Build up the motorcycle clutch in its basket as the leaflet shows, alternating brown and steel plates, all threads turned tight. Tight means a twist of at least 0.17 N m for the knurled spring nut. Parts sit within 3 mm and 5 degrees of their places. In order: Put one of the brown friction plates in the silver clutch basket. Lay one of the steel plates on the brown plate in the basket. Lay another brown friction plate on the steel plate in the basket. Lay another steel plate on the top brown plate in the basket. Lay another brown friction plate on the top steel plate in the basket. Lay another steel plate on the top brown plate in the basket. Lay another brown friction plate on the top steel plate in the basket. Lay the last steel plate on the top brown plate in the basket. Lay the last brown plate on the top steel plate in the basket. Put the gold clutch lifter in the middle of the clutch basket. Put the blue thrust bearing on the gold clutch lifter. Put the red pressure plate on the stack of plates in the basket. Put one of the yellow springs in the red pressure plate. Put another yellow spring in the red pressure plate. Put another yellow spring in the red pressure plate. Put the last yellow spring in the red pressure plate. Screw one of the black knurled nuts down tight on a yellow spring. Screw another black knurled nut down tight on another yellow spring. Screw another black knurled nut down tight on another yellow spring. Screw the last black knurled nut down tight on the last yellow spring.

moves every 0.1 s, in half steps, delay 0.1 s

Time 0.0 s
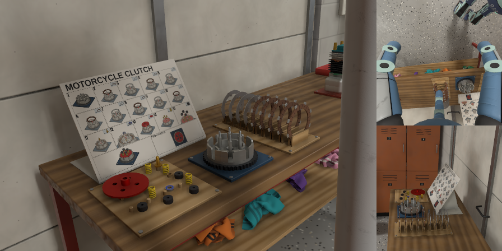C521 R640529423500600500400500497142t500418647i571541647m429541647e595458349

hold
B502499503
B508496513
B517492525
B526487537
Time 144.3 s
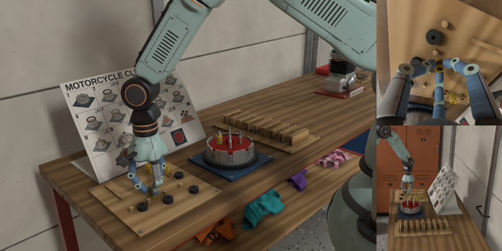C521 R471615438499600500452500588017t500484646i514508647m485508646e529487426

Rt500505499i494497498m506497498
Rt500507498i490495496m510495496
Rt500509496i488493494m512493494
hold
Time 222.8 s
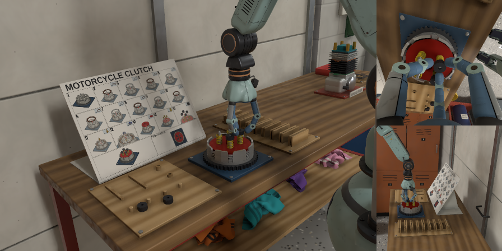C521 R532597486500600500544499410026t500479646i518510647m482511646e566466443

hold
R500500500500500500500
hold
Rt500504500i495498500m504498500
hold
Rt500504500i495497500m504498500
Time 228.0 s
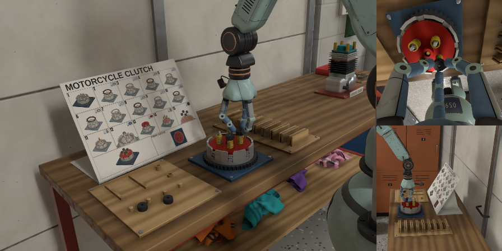C521 R533596486500600500600500510023t500481646i517510647m483510646e567466442

R500500500498380501500t500499500
R500500500498382501500
R500500500500384500500m499500500
R500500500500382500500t500499500
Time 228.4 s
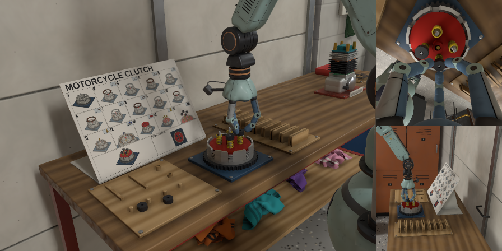C521 R533596486500600500554500584024t500480646i518510647m483510646e567466442

R500500500500382500500
R500500500500384500500
R500500500500382500500
R500500500500382500500
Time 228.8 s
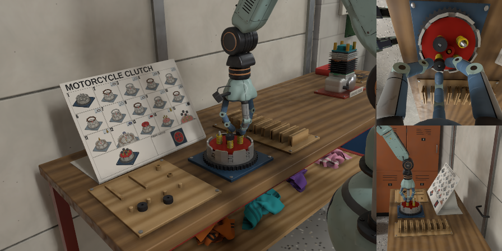C521 R533596486500600500469500595025t500479646i518510647m482510646e567466442

R500500500500382500500
R500500500500380500500
R500500500499382498500
R500500500499384498500
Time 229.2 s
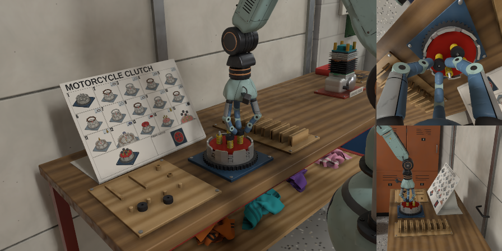C521 R533596486500600500406500535025t500479646i518510647m482510646e567466442

R500500500500382500500
R500500500500380500500
R500500500500382500500
R500500500500384500500
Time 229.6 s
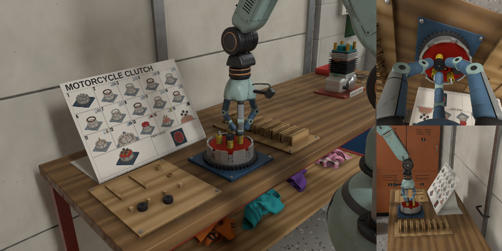C521 R533596486500600500414500448025t500479646i518510647m482510646e567466442

R500500500500384500500
R500502500500382500500
R500506500500382500500
R500508500500382500500
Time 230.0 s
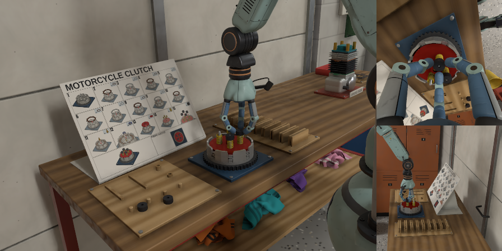C521 R533597485500600500475500403025t500479646i518510647m482510646e567466442

R500506500500388500500
R500504500500432500500t500500501
hold
hold
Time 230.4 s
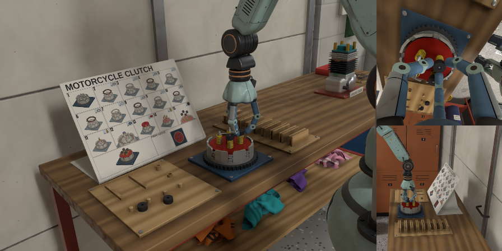C521 R533598486500600500548500412025t500479647i518510647m482510646e566466443

hold
Rt500506500i495497500m504498501
Rm504498500
Rt500506499i495497499m505498500
Rt500503499i496498498m503499499
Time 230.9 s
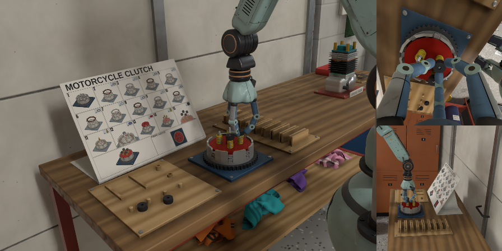C521 R533598486500600500548500412019t500483647i515509647m484509647e566466443

Rt500507497i491495495m508496496
Rt500511495i486492492m513493493
R500500500500502500500t500512494i485491491m515492492
R500500500500512500500m514492492
R500500500500530500500
R500500500500568500500
R502500499500602500500
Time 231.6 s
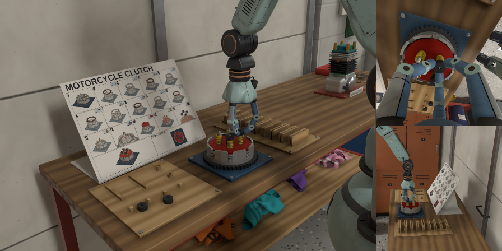C521 R532598486500600500538500407018t500484647i515509647m485508646e566466443

R502500499500616500500
R500500500499618498500
R500498500500618500500
R499498498500620500500
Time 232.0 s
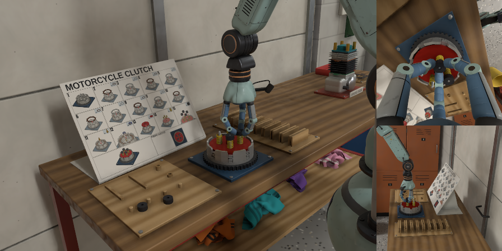C521 R533598486500600500458500409018t500484647i515508647m485508646e566467443

R499500498500618500500
R499500498500616500500
R499500498500618500500
R499500498500620500500
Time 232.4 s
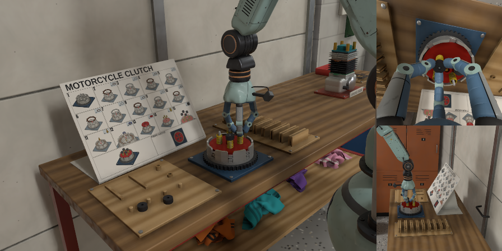C521 R533598486500600500403500476018t500483647i515508647m485508646e566466443

R499500498500620500500
R499500498500618500500
R498500501500620500500
R498498501501618502500
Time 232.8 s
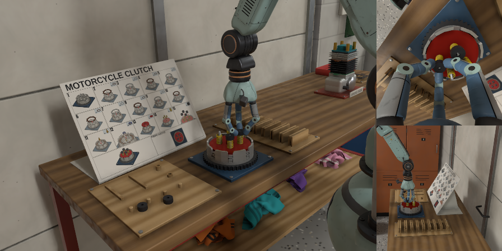C521 R533598486500600500421500562017t500484647i515508646m485508646e566467443

R497500499501618502500
R498500501500618500500
R498498501500620500500
R498500501500620500500
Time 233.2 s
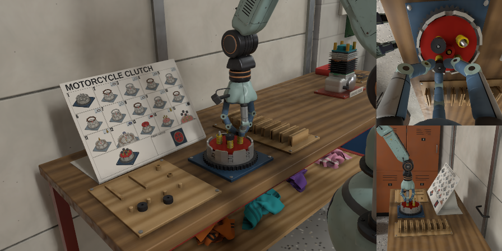C521 R533598486500600500499500600018t500484647i515508646m485508646e566467443

R498500501500618500500
R498500501502620499500
R498500501502618499500
R500500500500618500500
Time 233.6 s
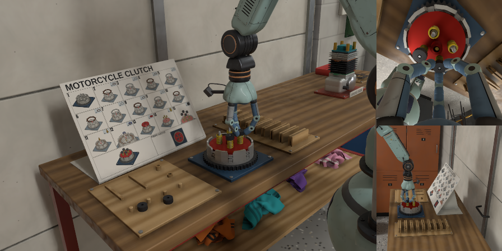C521 R533598485500600500578500563018t500484647i515508646m485508646e566467443

R501500502500620500500
R501500502502618499500
R500500500502620499500
R500500500500610500500
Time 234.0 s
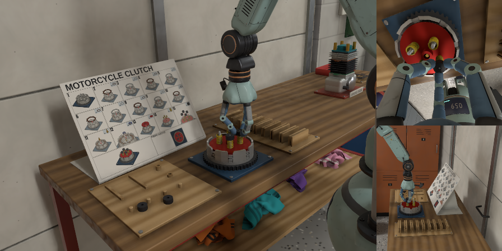C521 R533598485500600500598500479018t500484647i515508646m485508646e566467443

R500500500500568500500
R500500500500524500500
R500500500500504500500
Ri485492493m512493494
